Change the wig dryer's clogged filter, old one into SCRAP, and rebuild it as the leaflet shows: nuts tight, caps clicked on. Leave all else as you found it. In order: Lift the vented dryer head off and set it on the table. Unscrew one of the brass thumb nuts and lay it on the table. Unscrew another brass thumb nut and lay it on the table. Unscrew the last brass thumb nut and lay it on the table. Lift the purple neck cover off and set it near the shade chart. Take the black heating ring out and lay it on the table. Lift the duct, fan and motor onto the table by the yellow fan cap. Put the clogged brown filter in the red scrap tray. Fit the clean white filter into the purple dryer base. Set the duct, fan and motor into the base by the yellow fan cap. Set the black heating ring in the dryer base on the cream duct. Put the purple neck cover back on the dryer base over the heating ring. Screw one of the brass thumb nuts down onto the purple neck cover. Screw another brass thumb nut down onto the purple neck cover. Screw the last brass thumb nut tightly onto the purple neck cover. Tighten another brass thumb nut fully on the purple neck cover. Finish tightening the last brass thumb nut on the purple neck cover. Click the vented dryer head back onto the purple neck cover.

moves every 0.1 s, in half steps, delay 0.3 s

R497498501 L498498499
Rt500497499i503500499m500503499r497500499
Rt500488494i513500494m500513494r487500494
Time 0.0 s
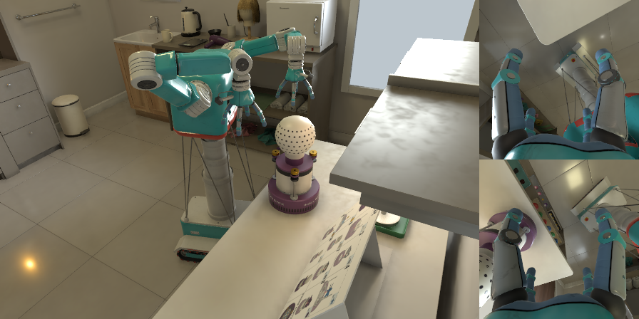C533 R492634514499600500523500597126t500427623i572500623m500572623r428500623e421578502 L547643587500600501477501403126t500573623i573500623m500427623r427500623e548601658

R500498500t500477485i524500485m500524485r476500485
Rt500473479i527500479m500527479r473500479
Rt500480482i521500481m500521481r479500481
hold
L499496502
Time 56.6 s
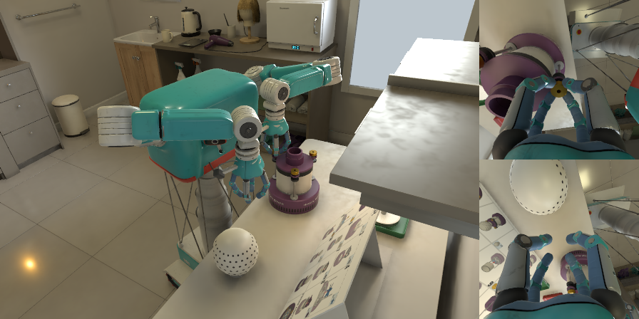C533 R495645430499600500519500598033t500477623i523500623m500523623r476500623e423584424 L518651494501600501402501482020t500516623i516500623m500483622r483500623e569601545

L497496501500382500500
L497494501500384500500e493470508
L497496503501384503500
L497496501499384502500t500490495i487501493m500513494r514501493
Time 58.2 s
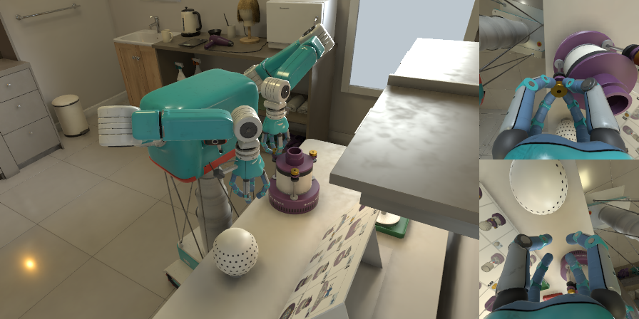C533 R495645430499600500519500598033t500477623i523500623m500523623r476500623e423584424 L518650494499600499594501535019t500516623i516500622m500484622r484500623e559577552

L499496502i488501494r513501493
Li488501494r514501493
L499492502t500491496i488501494m500511495r514501493
L499474502i488501494r514501493
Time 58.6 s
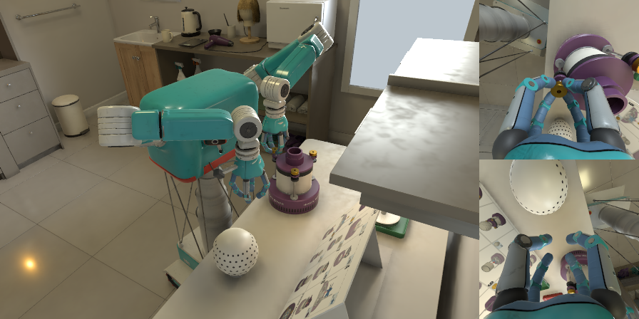C533 R495645430499600500519500598033t500477623i523500623m500523623r476500623e423584424 L518650494500600500593500537019t500516623i516500622m500483622r483500623e559576552

L499452502i488501494r514501493
L504442506500502500500i488501494r514501493
L508448512500506500500i488501494r514501493
L521474523500514500500i488501494r514501493
R502496505 L533502537500522500500i488501494r514502493
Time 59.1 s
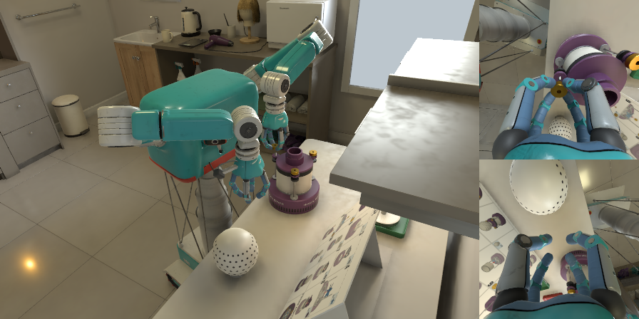C533 R495645430499600500519500598033t500477623i523500623m500523623r476500623e423584424 L518643494500600499593501537020t500516623i516500622m500483622r483500623e558574554

R517494517 L548530551500530500500i488502494r514502493
R535488536 L561546563500536500500i488502494r514502493
R557484557 L568558568500540500500i488502494r514502493
R574480573500500500500 L569564570501542498500i488502494r514502493
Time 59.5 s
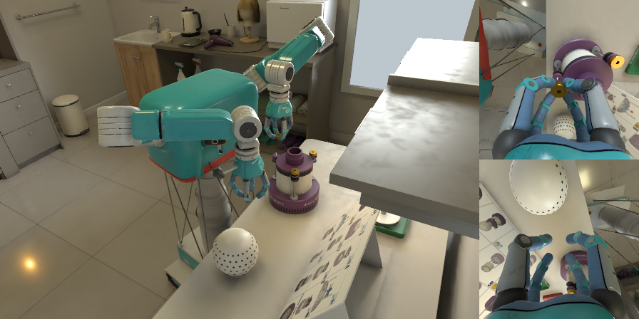C533 R495645431499600500519500598033t500477623i523500623m500523623r476500623e424584424 L524640500499600500597501525020t500516623i516500622m500483622r483500623e565575563

R582478580 L567568570501542498500i488502494r514502493e544542573
R586478581 L567570570501542498500i488502494m499511495r514502493e538542578
R584478581 L566570571501542498500i488502494m499511495r514502493e533546580
R577482576 L565568569500540500500i488502494m499511495r514502493e527548579
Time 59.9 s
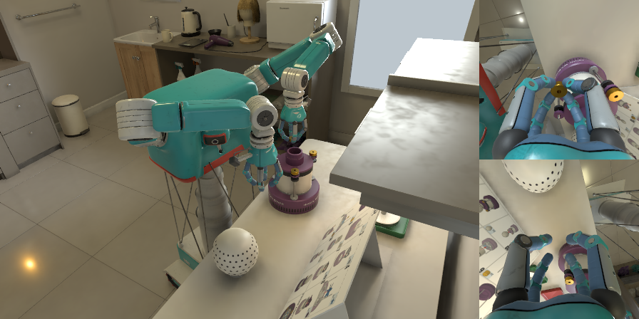C533 R509642443499600500519501598033t500477623i523500623m500523623r476500623e440582431 L538653515499600500600501495020t500516623i516500622m500483622r483500623e576585578

R562496561 L565568569500540500500i488502494m499511495r514502493e518546580
R544512546503500499500 L562570566501540498500i488502494m499511495r514502493e512544574
R525528525 L551570555501534498500i488502494m499511495r514502493e508538557
R509534510 L539568541501524498500i488502494m499511495r514502493
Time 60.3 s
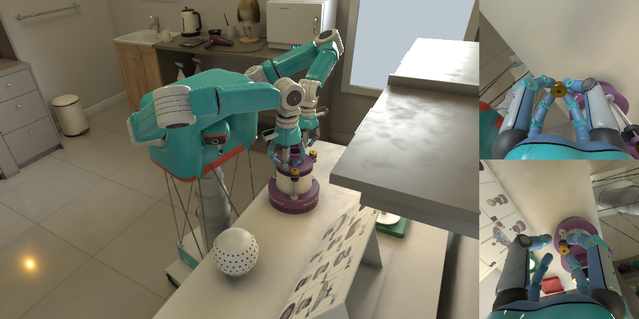C533 R526638460499600499520501598033t500477623i523500623m500523623r476500623e458581442 L553669530499600500593501464020t500516623i516500622m500483622r483500623e582595596

R501522503 L523556524501514498500i488502494m499511495r514502493
L507542509t500490495i487502493m499512494r515502492
L501522503498502499500i488502494m499511495r514502493
Li488502494m499511495r514502493
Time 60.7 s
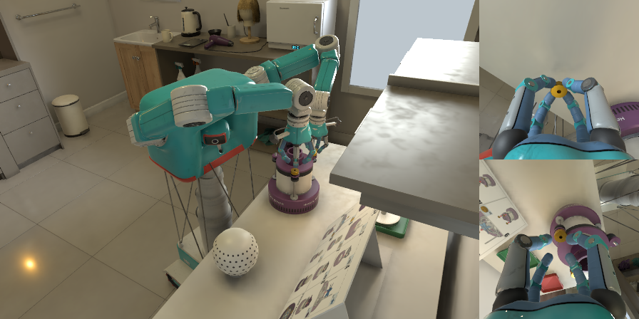C533 R531644465499600500520500598033t500477623i523500623m500523623r476500623e462584444 L563685541499600501583501445020t500516623i516500622m500483622r483500623e583603604

L497496501i488502494m499511495r514502493
Li488502494m499511495r514502493
Li488502494m499511495r514502493
Li488502494m499511495r514502493
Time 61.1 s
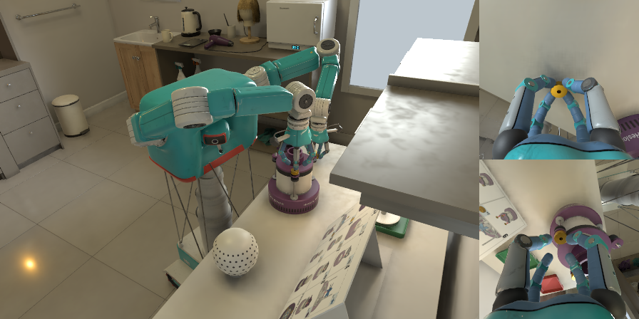C533 R531645465499600500520500598033t500477623i523500623m500523623r476500623e462584444 L564689541499600500582501443020t500516623i516500622m500483622r483500623e583604604

L499500502i488502494m499511495r514502493
L499504502i488502494m499511495r514502493
L500506500i488502494m499511495r514502493
L498506499i488502494m499511495r514502493
L497506501i488502494m499511495r514502493
L499506502i488502494m499511495r514502493
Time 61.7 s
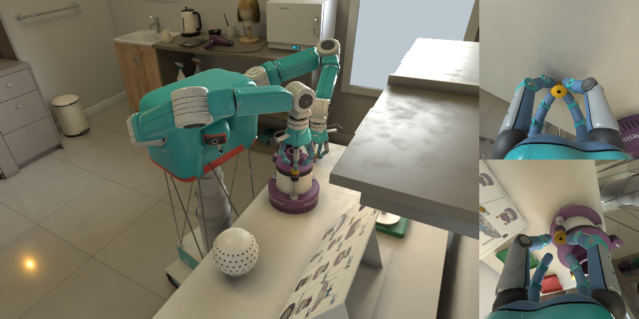C533 R531644465499600500520500598033t500477623i523500623m500523623r476500623e462584444 L564690541499600500582501443020t500516623i516500622m500483622r483500623e584605604

L499506502i488502494m499511495r514502493
L499496502i488502494m499512495r514502493
L499496502t500490495i486502493m499513494r516502492
Li486502493m499513494r516502492
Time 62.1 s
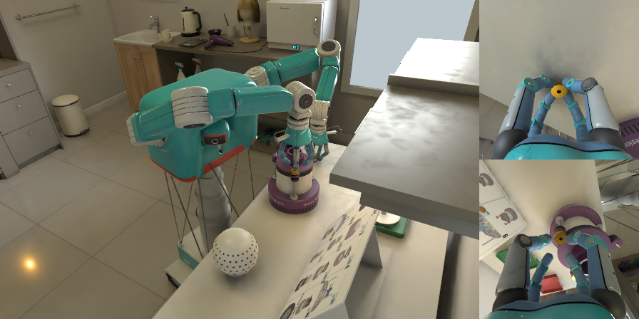C533 R531644465499600500520500598033t500477623i523500623m500523623r476500623e462584444 L564692541499600500582500443019t500516623i516500622m500483622r484500623e584605603

Li486502493m499513494r516502492
Li486502493m499513494r515502492
Li486502493m499513494r515502492
Lt500491496i488502494m499511495r514502493
R497502501500518500500 Li488502494m499511495r514502493
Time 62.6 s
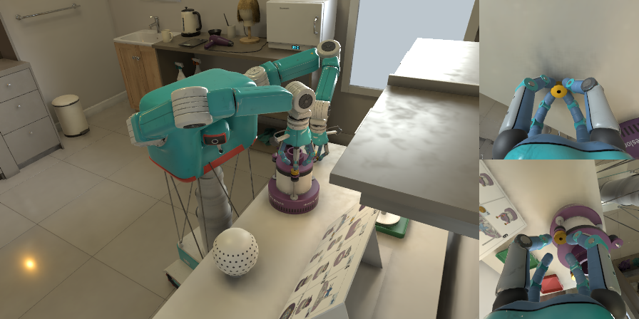C533 R531644465499600500520500598033t500477623i523500623m500523623r476500623e462584444 L564692541499600500582501443019t500516623i516500622m500483622r484500623e584605603

R497508503500544500500 Li488502495m499511495r514502494
R497514503500560500500 Li488502494m499511494r514502493
R497516503500568500500 Li488502494m499511495r514502493
R497516503500556500500 Li488502494m499511495r514502493
R497516503500534500500 Li488502494m499511495r514502493
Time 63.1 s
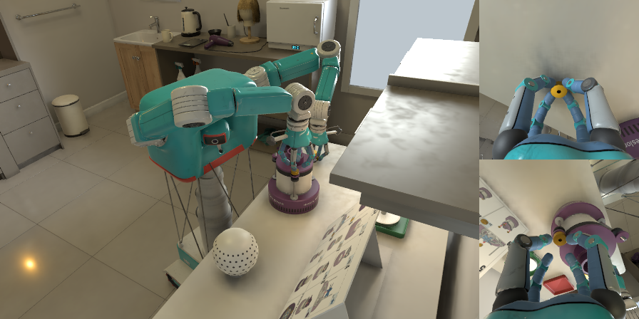C533 R531647465500600501545500589033t500477623i523500623m500523623r476500623e462584444 L564692541499600500582501443020t500516623i516500622m500483622r483500623e584605603

R497516501500514500500 Li488502494m499511495r514502493
R500516500500504500500 Li488502494m499511495r514502493
R500512500 Li488502494m499511495r514502493
R497504501 Li488502494m499511495r514502493
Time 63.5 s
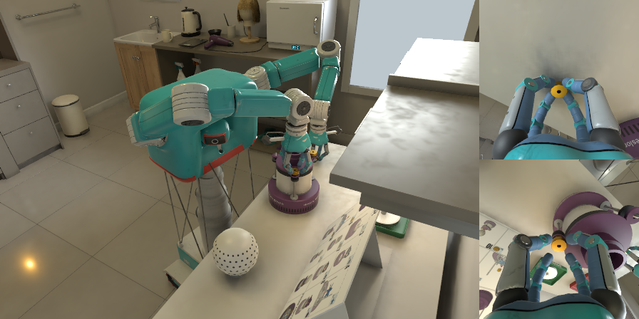C533 R530651465500600501569500573033t500477623i523500623m500523623r476500623e462583445 L564692541499600500582501443020t500516623i516500622m500483622r483500623e584605603

Li488502494m499511495r514502493
Li488503494m499511495r514503493
Rt500501500i499500500m500498500r501500500 Lt500491496i489502495m499510496r513502494
Rt500505500i495500500m500495500r505500500 Lt500496498i495501498m500504498r506501497
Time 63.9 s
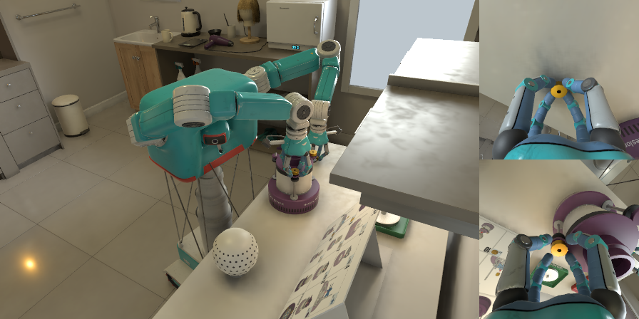C533 R530653465500600501569500572033t500477623i523500623m500523623r476500623e462584444 L564692541499600500582501443020t500516623i516500622m500483622r483500623e584605603

Lt500501500i501500500m500499500r499500500
Rt500505500i495500500m500495500r505500500 L499484502t500502500i502500500m500498500r498500500
Rt500505500i495500500m500495500r505500500 L499466502t500503500i503500500m500497500r497500500
Rt500499500i499500500m500495500r505500500 L499448497500512500500t500504500i504500500m500497500r497500500
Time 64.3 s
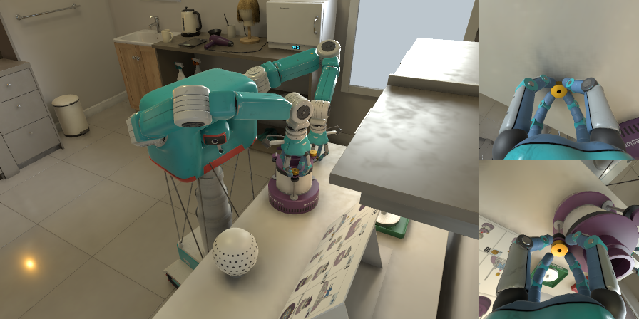C533 R530653465500600501569500572026t500480623i520500623m500520623r480500623e462584444 L564692541499600500582501443021t500517623i517500623m500482622r482500623e584605603

Rt500499500m500499500r503500500 L498438495500530500500t500504500i503500500r497500500
R500498500500498500500t500506498i492500497m500493497r507500497 L497442490500558500500
R499498502500496500500t500511495i485500493m500486492r513500493 L500450485500586500500i502500500r498500500
R499498502500494500500t500511495i484500492m500485492r514500492 L501456481501602498500t500501500m500499501e497484486
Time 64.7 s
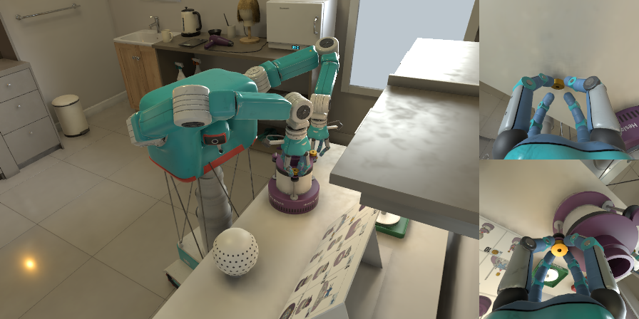C533 R530652465500600501569500572024t500481624i519500624m500518624r483500624e462584444 L564682541499600500576501435029t500521623i521500623m500479622r479500623e582602606

R499496502500488500500 L498460482501608498500e497484486
R500496500500474500500 L498460482500606500500e498488488
R500496500500460500500t500510495 L498458482500608500500e498490488
R498496499499432497500i485500493m500485493 L499458480501608498500
